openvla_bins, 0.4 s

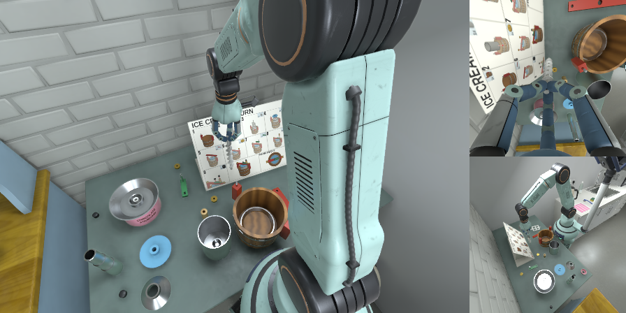R -21 -66 693, 1 64 77, -17 76 -63, 3, tips 0 -9 146, 6 3 145, -10 7 147. Base. Camera 804, 0 -64 -77

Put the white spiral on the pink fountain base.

52 146 113 129 106 100 9 128 128 128 128 128 128 128 128 128 128 128 128
